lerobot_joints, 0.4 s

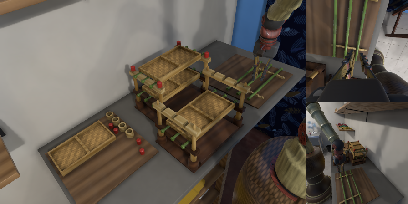R joints 48 13 36 90 0 42 29, 401 -413 126, 0 1 -100, -97 -22 0, 18. Torso joints 242. Base. Camera 25 516 811, 60 -44 -67, -66 -74 -10
{"j1.pos": 48.2, "j2.pos": 13.1, "j3.pos": 35.7, "j4.pos": 89.5, "j5.pos": 0.2, "j6.pos": 41.8, "j7.pos": 28.7, "grip.pos": 14, "t1.pos": 241.8, "forward.pos": 0.0, "left.pos": 0.0, "turn_left.pos": 0.0}

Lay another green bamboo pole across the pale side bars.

{"j1.pos": 50.1, "j2.pos": 19.7, "j3.pos": 37.1, "j4.pos": 85.4, "j5.pos": -0.4, "j6.pos": 37.6, "j7.pos": 39.3, "grip.pos": 14, "t1.pos": 241.8, "forward.pos": 0.0, "left.pos": 0.0, "turn_left.pos": 0.0}
